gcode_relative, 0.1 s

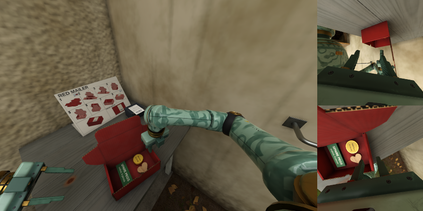R 446 -152 114, 12 3 -99, 16 -99 -1, 36. L 421 173 155, -16 -84 -52, 88 -35 31, 60. Base. Head -26 34. Camera 160 -38 557, 75 -36 -56, -43 -90 0

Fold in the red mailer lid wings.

T2 G91 G1 X14.1 Y-0.4 Z1.9 A-3.7 B2.9 C3.0 S59.6
